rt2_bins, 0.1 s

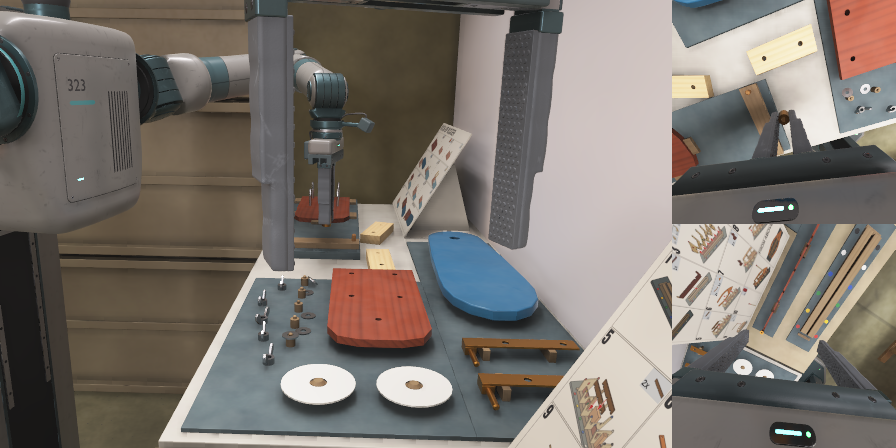R 619 -472 283, 0 0 -100, -86 -50 0, 128. L 409 340 95, 0 -1 -100, -1 -100 1, 19. Base. Camera 636 -765 360, -18 95 -24, 98 19 2

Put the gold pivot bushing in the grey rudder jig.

0 128 128 128 128 128 128 0 126 146 129 128 128 128 255 128 128 128
